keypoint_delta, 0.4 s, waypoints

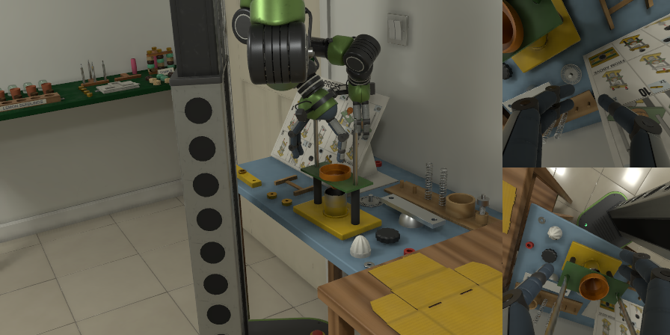R 125 503 1334, 0 100 0, -87 0 50, 90, tips 0 -54 145, 12 53 147, -12 53 147. L 262 543 1590, 2 100 -3, 3 3 100, 32, tips 0 25 146, 12 -24 146, -12 -24 146. Base. Camera 732, -2 37 93, 100 7 0

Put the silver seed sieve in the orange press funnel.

R523457394469500461530500540t500500500i500500500m500500500 L527609441498498510496501501t500500500i500500500m500500500 B500500500
